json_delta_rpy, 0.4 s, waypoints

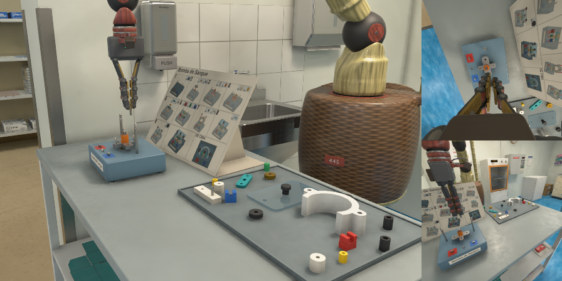R 606 -454 198, 0 1 -100, -86 52 1, 4. Camera 1337 393 401, -76 -58 -28, -61 79 0

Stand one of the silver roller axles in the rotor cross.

{"arm": {"position": {"x": -7.2, "y": -54.6, "z": -42.9}, "rotation": {"roll": -0.4, "pitch": 0.0, "yaw": -5.9}, "grip": 0.00}}
